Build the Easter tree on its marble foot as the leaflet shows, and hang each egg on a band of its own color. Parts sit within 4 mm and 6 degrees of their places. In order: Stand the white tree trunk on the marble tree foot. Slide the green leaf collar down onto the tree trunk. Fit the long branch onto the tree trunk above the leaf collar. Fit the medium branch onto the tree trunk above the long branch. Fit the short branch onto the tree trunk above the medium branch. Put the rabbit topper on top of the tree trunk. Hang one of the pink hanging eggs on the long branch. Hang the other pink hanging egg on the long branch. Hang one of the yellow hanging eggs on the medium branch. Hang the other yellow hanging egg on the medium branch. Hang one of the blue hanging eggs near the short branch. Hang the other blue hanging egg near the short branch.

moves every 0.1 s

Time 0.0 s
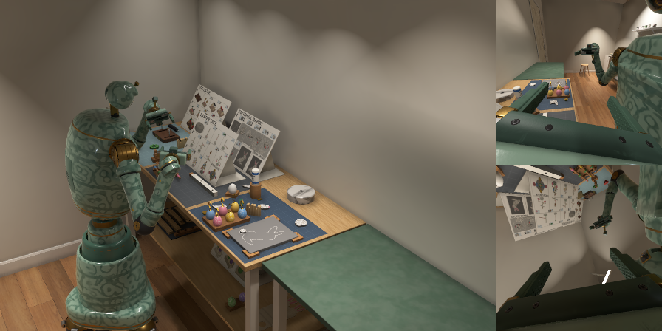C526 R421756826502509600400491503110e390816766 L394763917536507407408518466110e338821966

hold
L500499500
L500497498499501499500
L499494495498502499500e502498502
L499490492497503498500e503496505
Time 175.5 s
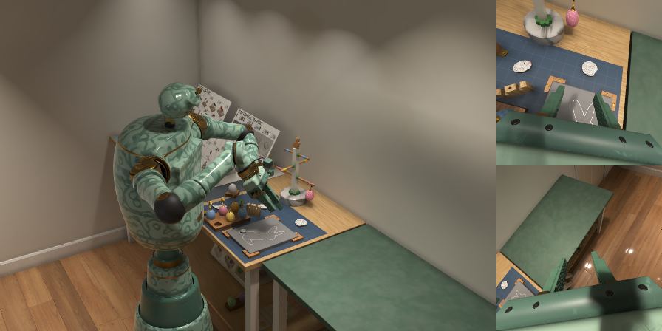C526 R519730653558580486476501403046e441705608 L531814803550577539558504418054e496745847

B466534500
B465535500
B463536499
B463536499
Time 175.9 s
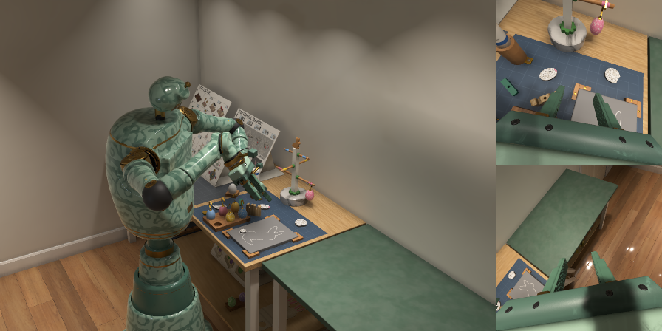C526 R508730672558580486475500403046e430705627 L520814822550577539558504418054e485745866

L499499500 B463536500
B463536500
B464536499
B465535499
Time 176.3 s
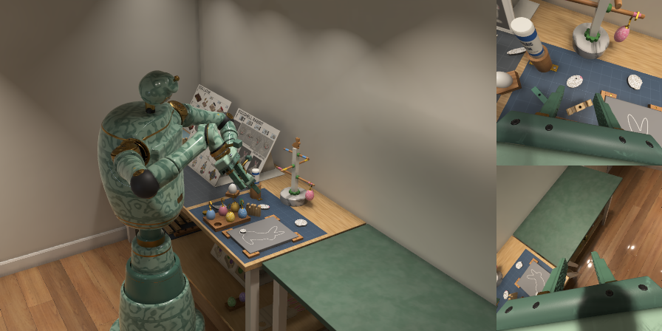C526 R496730692558580485475500403046e417705646 L508814842550577539557504418054e473745885

B467533500
B469531500
B471528500
B474525500
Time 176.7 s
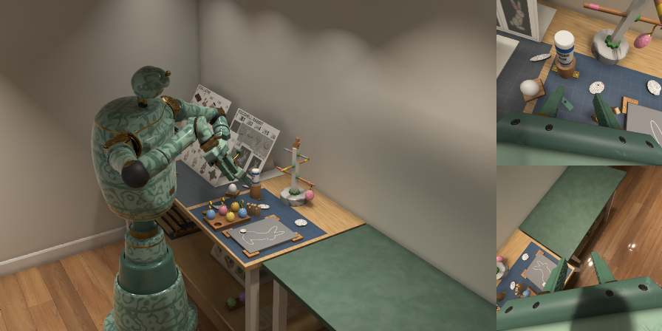C526 R486730708558580485475500403046e407705663 L498814858550577539557504418054e463745902

B477523500
B480520500
B484515499
B488512499
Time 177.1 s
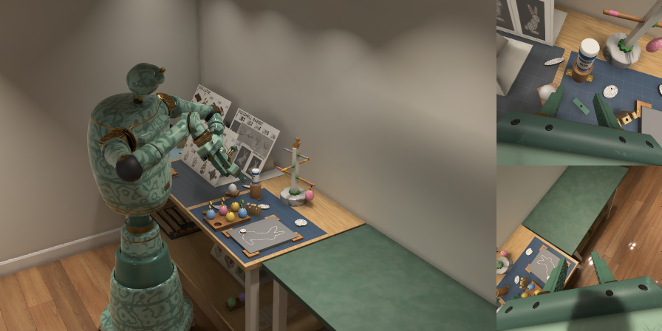C526 R480730718558580485475500403046e401705674 L492814867550577539557503418054e457745912

B492508500
B496504500
hold
hold
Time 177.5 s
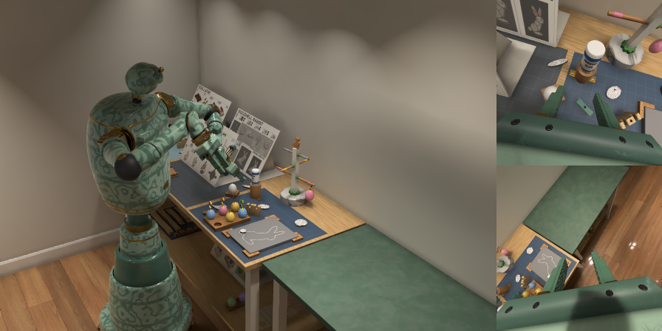C526 R479730719558580485475500403046e399705676 L491814869550577539557504418054e455745915

hold
hold
L499499500
L497499496
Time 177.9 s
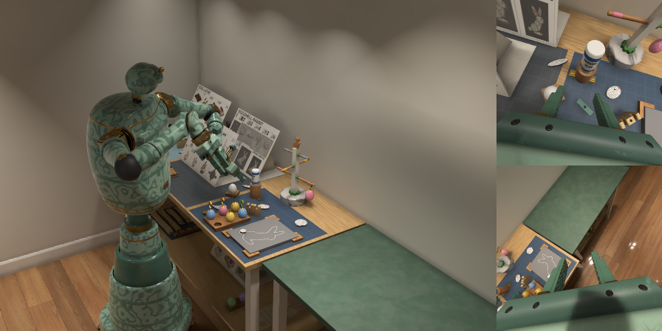C526 R479730719558580485475500403046e399705676 L491813869550577539557504418054e455745915

L494497490499500501497
L489495481498501502500
L484493472497501503497
L480491465497501504500
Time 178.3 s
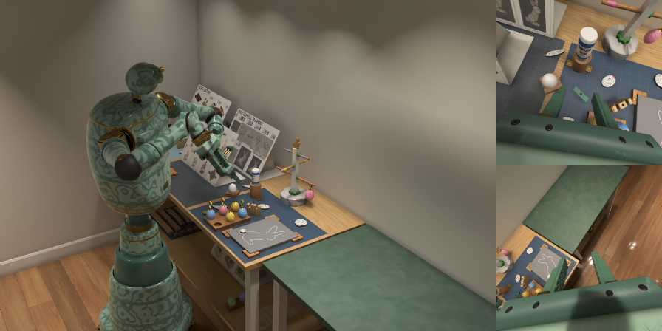C526 R479730719558580485475500403046e399705676 L485811859548580535556503417049e458747911

L477490461497501505497
L476490459496502505500
L476489458496502504497
L476489459497501504500
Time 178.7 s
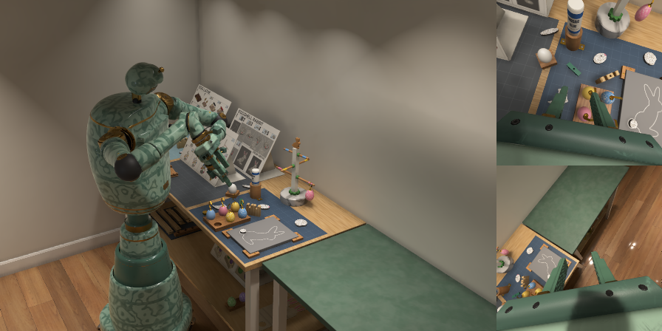C526 R479730719558580485475500403046e399705676 L475806840544585529554501416043e465750897

L476490460497501505497
L478491463496501505500e518486460
L481492469497501504500e515484464
L487494479498501502500
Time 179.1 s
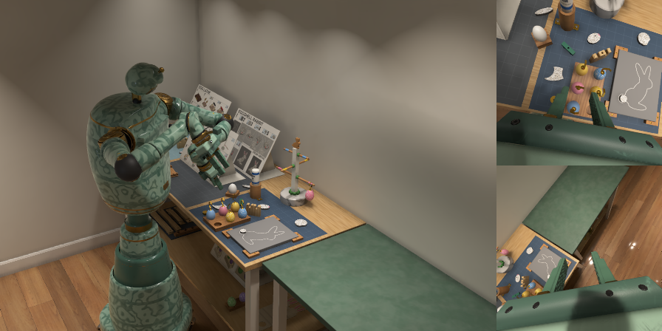C526 R479730719558580485475500403046e399705676 L468803826540588525553500415040e473745879

L492496487
L496499494499500501500
hold
hold
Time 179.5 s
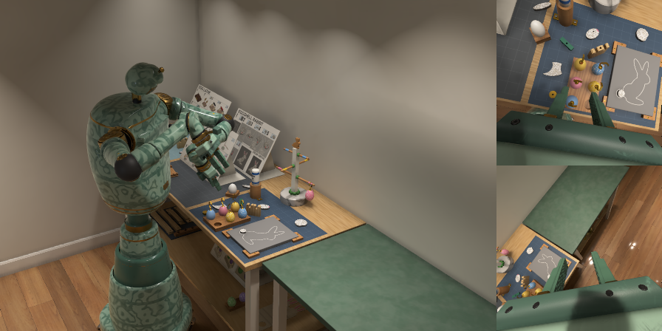C526 R479730719558580485475500403046e399705676 L466802823539589524553500415040e474744875

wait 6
L499499501
hold
hold
hold
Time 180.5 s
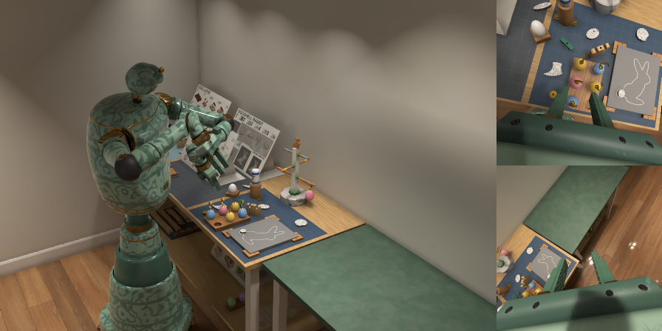C526 R479730719558580485475500403046e399705676 L466802823539589524553500415040e474744875

L502505501
L504511503
L507519506
L510526507500501500500
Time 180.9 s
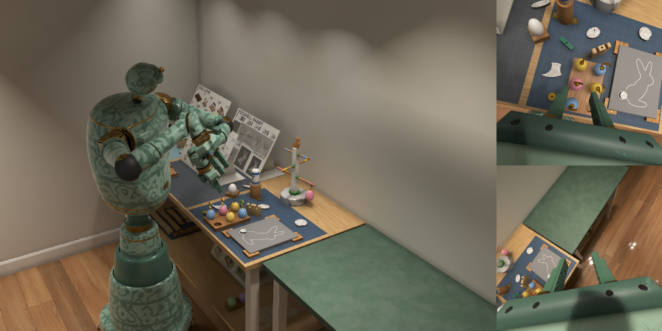C526 R479730719558580485475500403046e399705676 L467807824539589524553500415040e472748878

L511529507
L511529507
L509526506500500499500
L507521505
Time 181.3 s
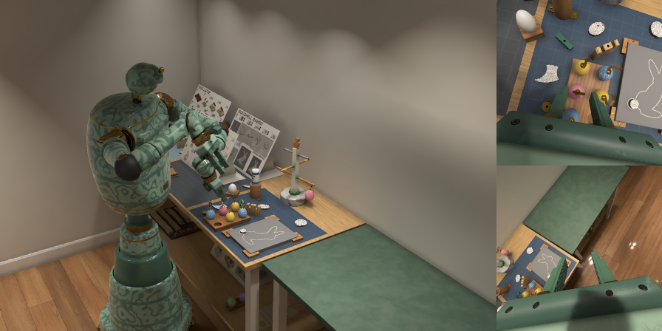C526 R479730719558580485475500403046e399705676 L472820827539589524552501415040e466757883

L505514503
L503508501
hold
L500501500
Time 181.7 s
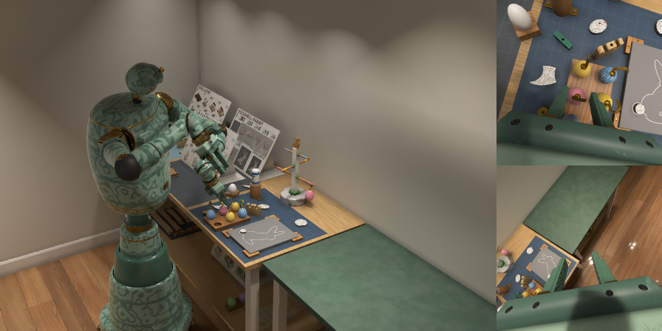C526 R479730719558580485475500403046e399705676 L473824828539589524552501414040e465759884

hold
L500499500500500500497
hold
L500500500500500500497
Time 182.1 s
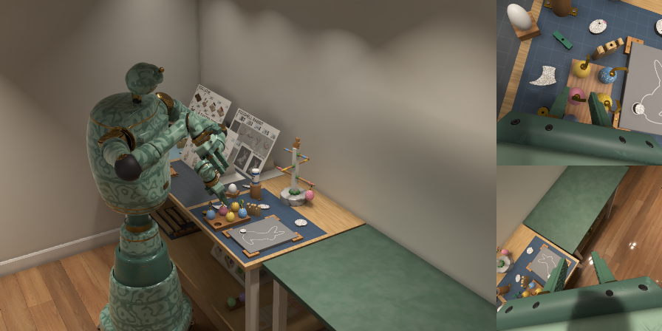C526 R479730719558580485475500403046e399705676 L473824828539589524552501414035e465759884

L499500500500500500497
L499500500500500500497
L500499500500500500497
L500499500500500500497
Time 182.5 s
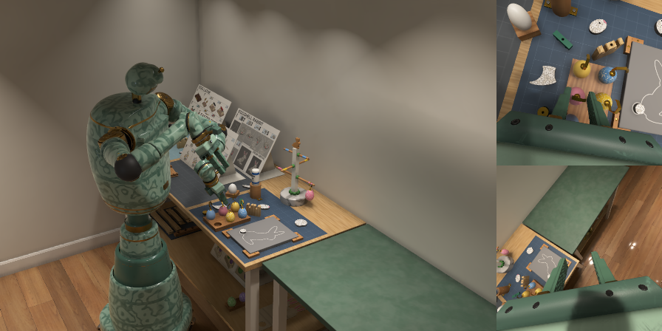C526 R479730719558580485475500403046e399705676 L473824828539589524552501414029e465759884

L500500500500500500497
L499500501500500500497
L499500501500500500497
L500499500500500500497
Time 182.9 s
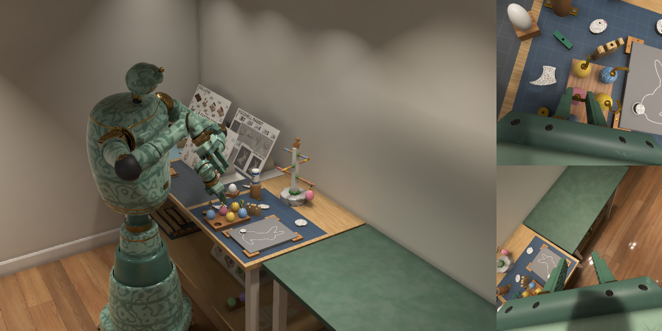C526 R479730719558580485475500403046e399705676 L473824828539589524552501414025e465759884

L500499500500500500497
L500500500500500500497
hold
L500500500500500500497
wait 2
L500493500
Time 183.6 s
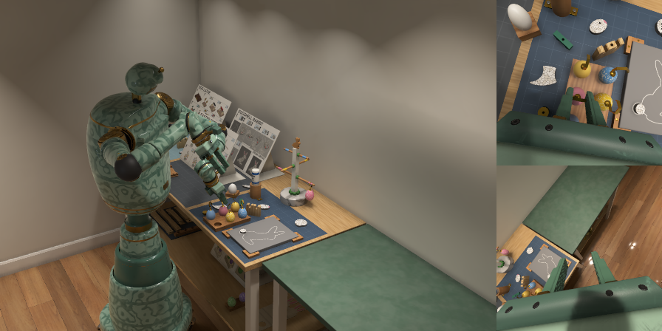C526 R479730719558580485475500403046e399705676 L473824828539589525552501414023e465759884

L499485500
L499476500
L499469501
L499466501
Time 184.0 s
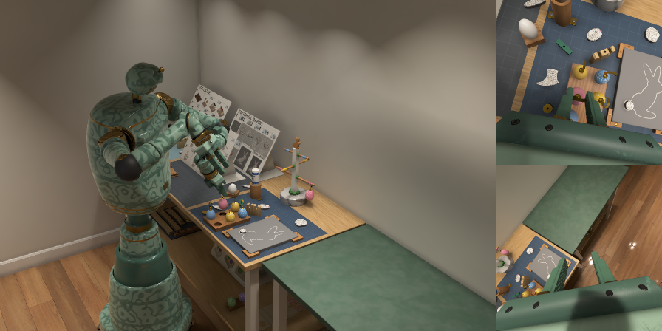C526 R479730719558580485475500403046e399705676 L473814828539589524552500414023e468754885

L500467501
L501470502499495501500e509478498
L501473503499489502500e509477498
L501480503498484502500
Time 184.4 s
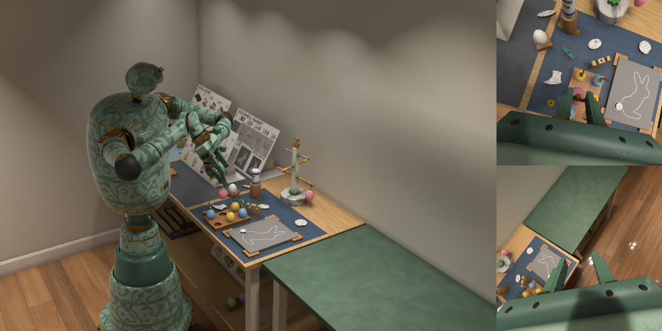C526 R479730719558580485475500403046e399705676 L474800829535590526561500421023e472744884

L503487503498482502500
L504490504498482502500
L504490505497481502500
L505490505497481502500
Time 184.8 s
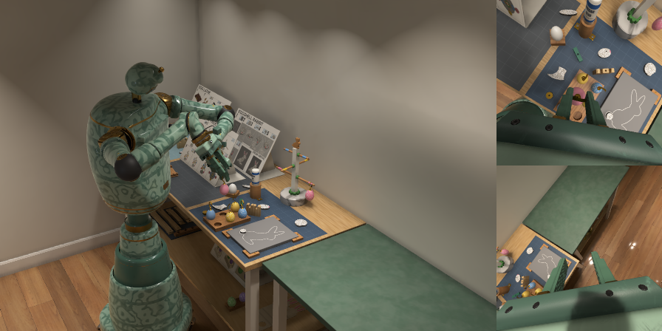C526 R479730719558580485475500403046e399705676 L476795831524592531581498441023e475736884

L506491505497481502500
L507491505497482501500
L507492505497482501500e500493506
L507492505497481500500e500493507
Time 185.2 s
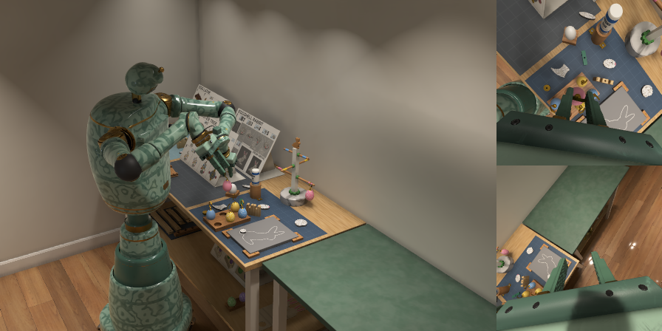C526 R479730719558580485475500403046e399705676 L479792833514594532594497467023e475731887

L508493506497481500500e499493507
L509493506497482500500
L509493506497482500500
L510494506497482500500
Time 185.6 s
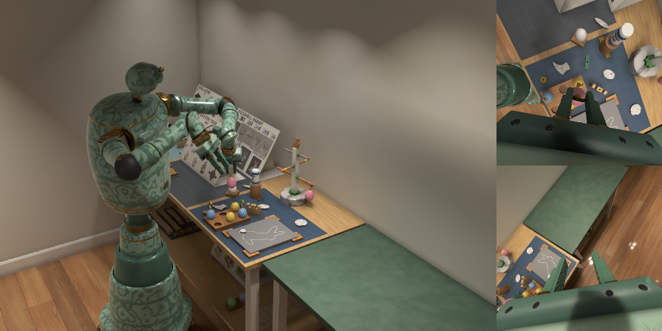C526 R479730719558580485475500403046e399705676 L483789836506595531600496495023e474728890

L510494506497481500500
L509494507498481500500
L508495507498482500500
L509496507497482500500
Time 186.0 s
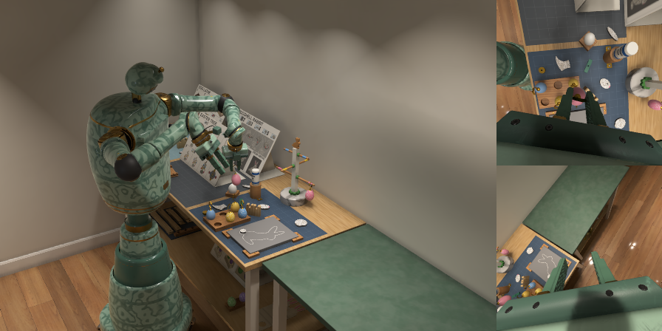C526 R479730719558580485475500403046e399705676 L487787839498596527597496524023e474725893

L509496507497481500500
L508496507498481499500
L508496506498482499500
L508496506498482500500
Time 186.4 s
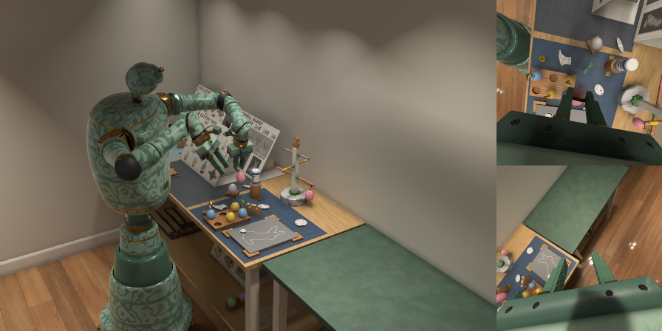C526 R479730719558580485475500403046e399705676 L491785842492597522586496551023e472723897

L508496507498482500500e497500507
L508497507498481500500
L508497507498481499500
L507496507499481499500
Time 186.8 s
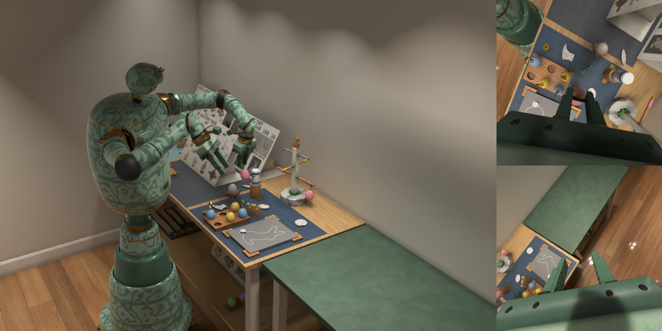C526 R479730719558580485475500403046e399705676 L494784845487598517568497574023e471722900

L507497507499482500500
L507497507498482500500
L507497507498481500500
L508497507499481500500
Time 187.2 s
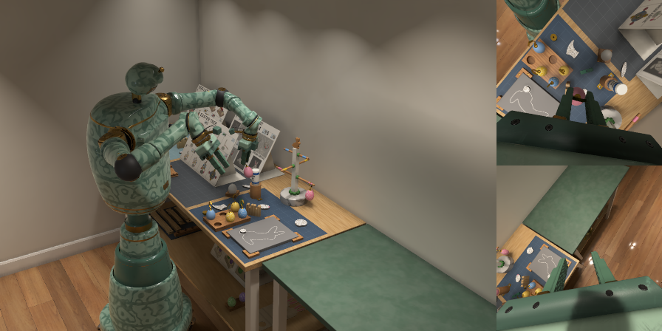C526 R479730719558580485475500403046e399705676 L497783847484598511547498588023e469721904

L508497507499482500500
L507497506499482500500
L507497506499483500500
L504498504499489499500
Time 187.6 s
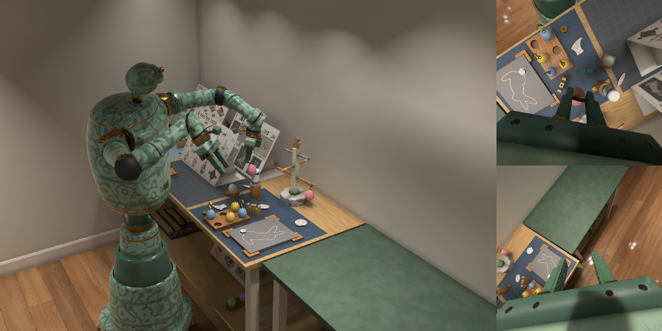C526 R479730719558580485475500403046e399705676 L501782851482598504519499598023e468719906

hold
L500499500
hold
L500499500500499500500
L503498503500492500500
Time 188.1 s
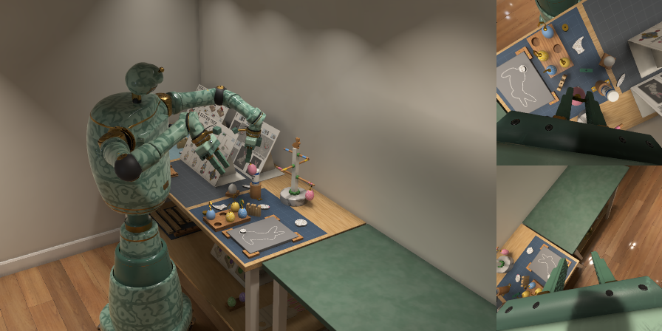C526 R479730719558580485475500403046e399705676 L501782851482598504517499599023e468719907

L507497506499485501500
L508497507498482501500
L508497507499481500500
L508497507499481500500
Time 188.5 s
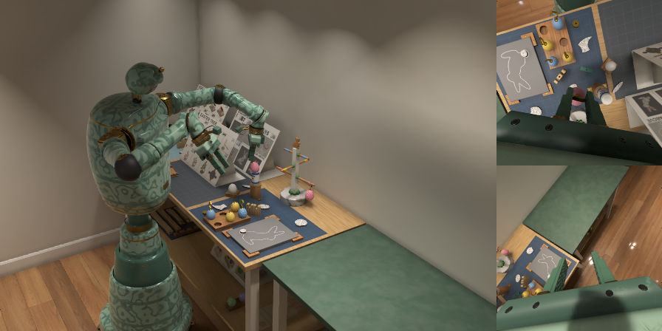C526 R479730719558580485475500403046e399705676 L504781853482598498495501600023e466718909

L509497507498481500500
L509497508498481500500
L509497508499481501500
L509498508499481501500
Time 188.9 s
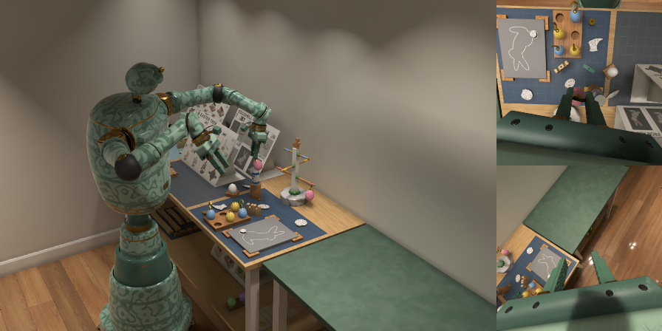C526 R479730719558580485475500403046e399705676 L508780857483598490462503593023e465718911

L509499509498481500500
L509499511498482500500
L509500511498482501500
L510501511498481501500
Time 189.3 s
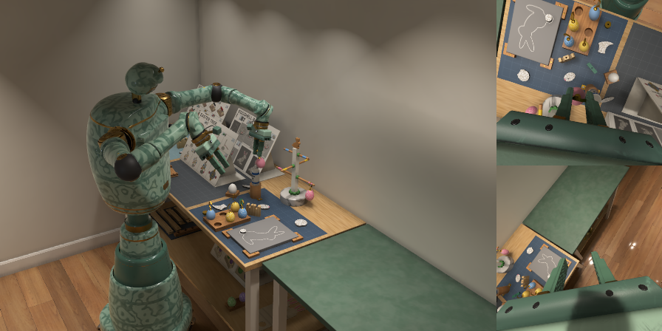C526 R479730719558580485475500403046e399705676 L512780861486598483438505578023e462718914

L510502512498481501500
L510503514498482501500
L510504515498482501500
L509505515498481501500
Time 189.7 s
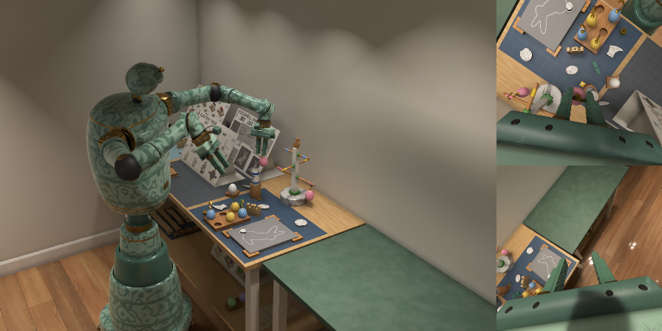C526 R479730719558580485475500403046e399705676 L516781867490597478420505560023e460719917

L509506515498481501500
L510507516497482501500
L510508517497482501500
L510509517497481501500
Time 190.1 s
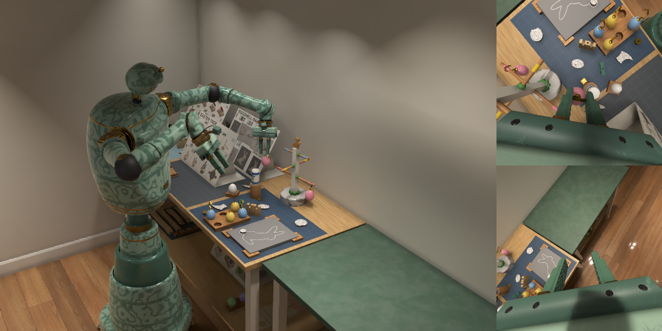C526 R479730719558580485475500403046e399705676 L521785875496596472405505531023e458720919

L509511517497481501500
L510512517497482501500
L510513516497482501500
L509514515497481501500
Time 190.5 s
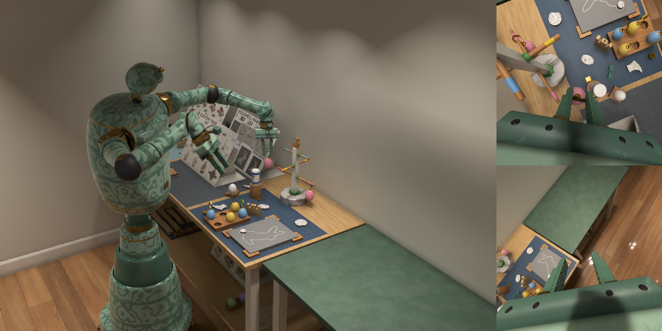C526 R479730719558580485475500403046e399705676 L525790882503595468400504502023e456722921

L509514515497481500500
L509515514497482500500
L509516512496482500500
L509517511496481500500
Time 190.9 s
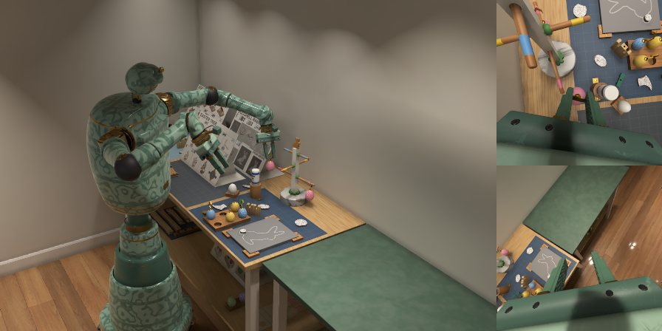C526 R479730719558580485475500403046e399705676 L529797888513593465404503474023e454725922

L508518510496481500500
L508519508496482499500
L508519507496482499500
L508518505496483499500
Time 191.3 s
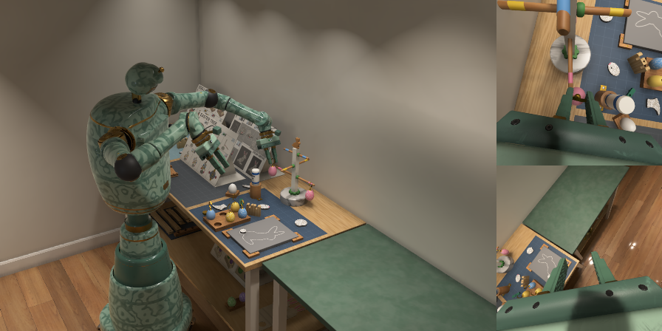C526 R479730719558580485475500403046e399705676 L533806892523591465415502448023e454729922

L507516504497485499500
L504512503498489499500
L502507501498493499500
hold
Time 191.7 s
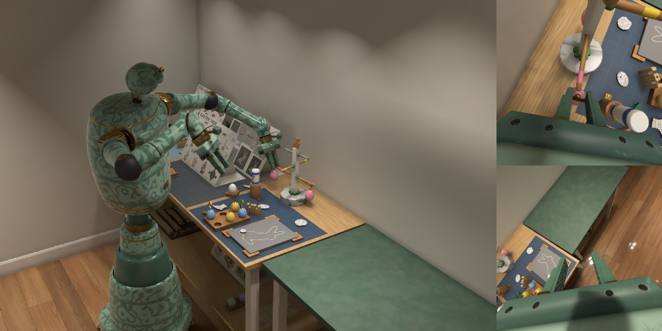C526 R479730719558580485475500403046e399705676 L535812893531589466425501433023e454731922

L500500500500499500500
hold
hold
hold
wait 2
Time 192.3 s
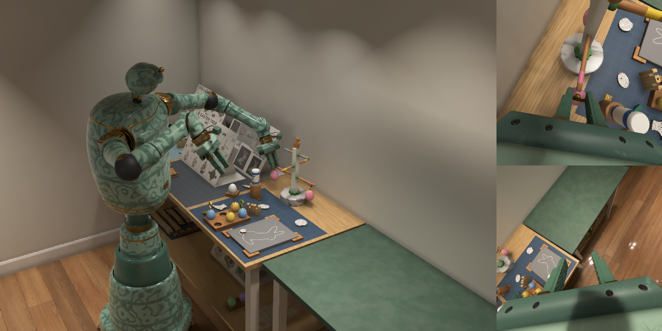C526 R479730719558580485475500403046e399705676 L535812893531589467426501433023e454731922

L502502499501499501500
L505504497
L507503494
L508501491
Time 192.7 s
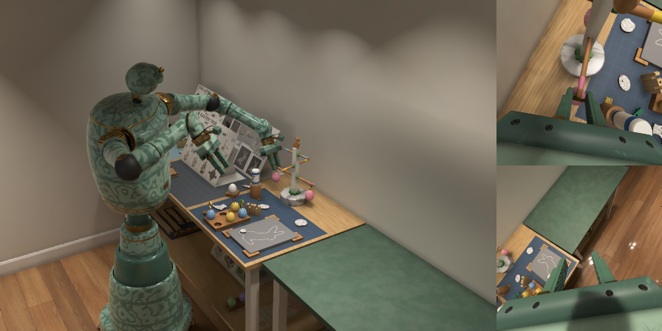C526 R479730719558580485475500403046e399705676 L538813891530590468426500432023e456732920

L509500490
L508500490e509499490
L507501492
L506503493
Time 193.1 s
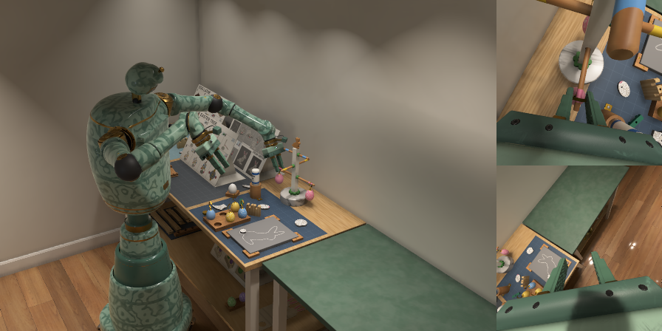C526 R479730719558580485475500403046e399705676 L541814887531590468427501432023e460733915

L503505497
L501506500
L499505500
L499504500500499501500
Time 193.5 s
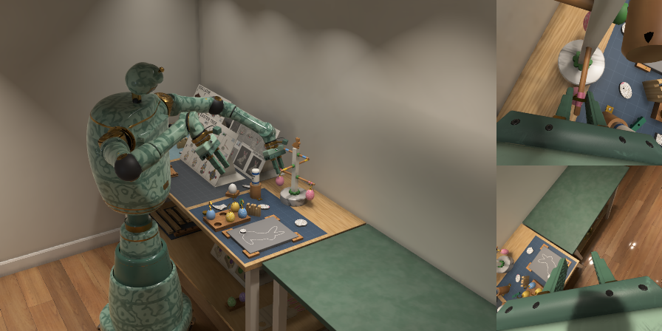C526 R479730719558580485475500403046e399705676 L542816887530590468427501432023e461734913

hold
L500500500500500500500
hold
hold
L499499500500500500512
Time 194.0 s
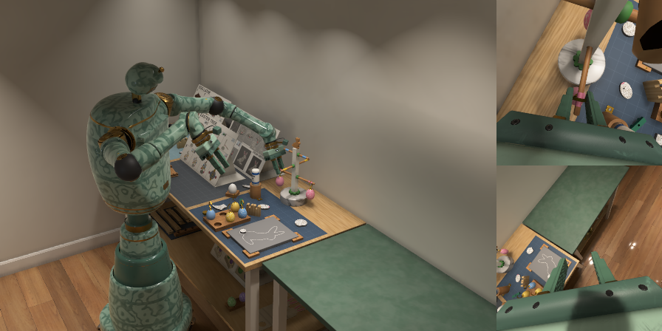C526 R479730719558580485475500403046e399705676 L542816887530590468427500432023e461735913

hold
hold
L500500500
L499497501
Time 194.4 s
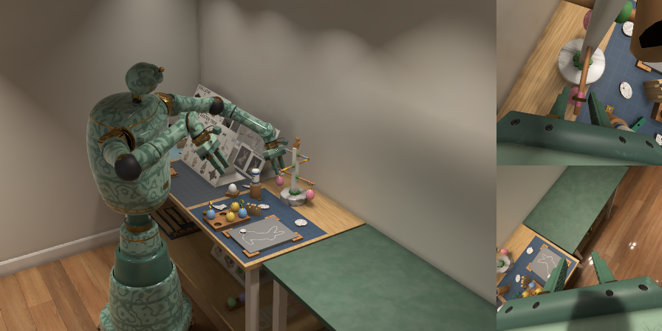C526 R479730719558580485475500403046e399705676 L542816887530590468427500432035e461735913

L497491503
L494483506
L491476510
L491475510
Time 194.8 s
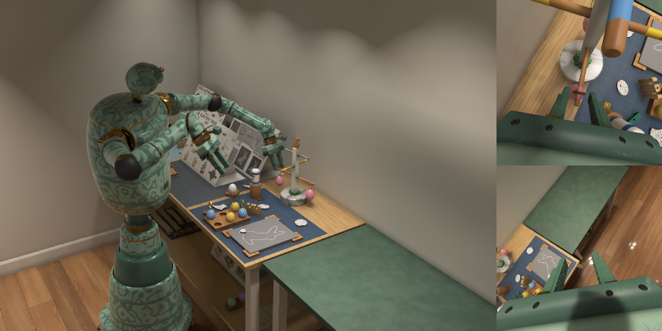C526 R479730719558580485475500403046e399705676 L540810889530590468427500432035e458730918

L493480507
L496488504
hold
hold
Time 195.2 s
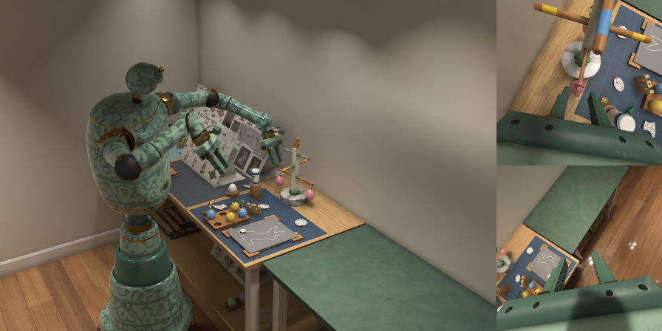C526 R479730719558580485475500403046e399705676 L538804891530590468427500432035e455728921

hold
L497498499501503500500
L493496499502505500500
L489493498504509500500
